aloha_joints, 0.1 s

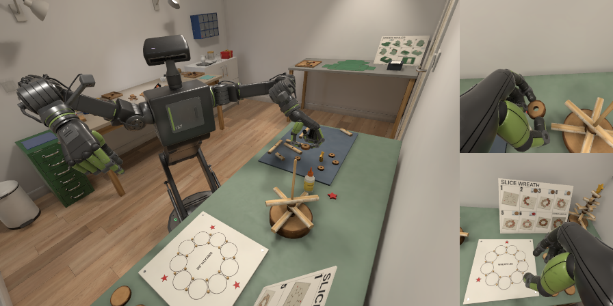R joints -20 130 30 86 138 -52 21, 521 -298 378, 1 43 -90, 100 0 1, 18, tips 15 23 124, 15 70 125, 6 43 75, -10 40 66, -21 39 60. L joints 100 55 -85 103 59 -79 102, 587 268 243, 32 -32 -89, -71 -70 0, 15, tips 17 -24 106, 17 -66 107, 6 -43 71, -10 -41 63, -21 -39 57. Torso joints 318. Base. Camera 1044 -236 671, -76 35 -55, 47 88 -9
[1.739, 0.963, -1.486, 1.790, 1.029, -1.382, 1.784, 0.16, 0.017, -0.024, 0.106, 0.017, -0.066, 0.107, 0.006, -0.043, 0.071, -0.010, -0.041, 0.063, -0.021, -0.039, 0.057, -0.348, 2.264, 0.516, 1.509, 2.417, -0.916, 0.363, 0.19, 0.015, 0.023, 0.124, 0.015, 0.070, 0.125, 0.006, 0.043, 0.075, -0.010, 0.040, 0.066, -0.021, 0.039, 0.060, 0.318, 0.000, 0.000, 0.000]

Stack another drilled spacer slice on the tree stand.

[1.775, 0.790, -1.474, 1.660, 1.037, -1.436, 1.804, 0.15, 0.017, -0.025, 0.106, 0.017, -0.064, 0.107, 0.006, -0.043, 0.071, -0.010, -0.041, 0.063, -0.021, -0.039, 0.057, -0.347, 2.262, 0.515, 1.512, 2.416, -0.915, 0.364, 0.19, 0.015, 0.024, 0.124, 0.015, 0.070, 0.125, 0.006, 0.043, 0.075, -0.010, 0.040, 0.066, -0.021, 0.039, 0.060, 0.318, 0.000, 0.000, 0.000]
